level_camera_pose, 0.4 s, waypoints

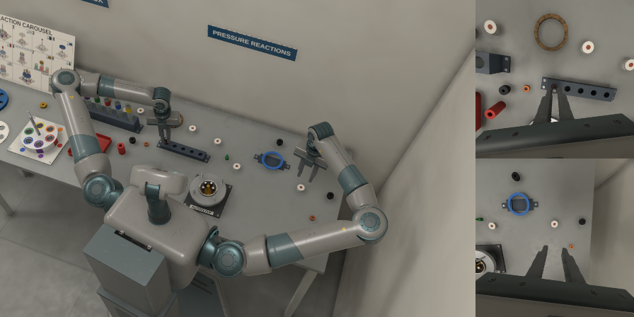R 349 1422 899, 0 100 0, 87 0 -49, 36. L -209 1561 1148, 0 100 0, 100 0 -2, 14. Base. Camera 1623, 5 83 56, 100 -6 0
R587856475500600500587500451036 L448890537500600500600500498014 B500500500

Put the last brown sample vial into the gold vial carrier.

L448888537500600500600500498009
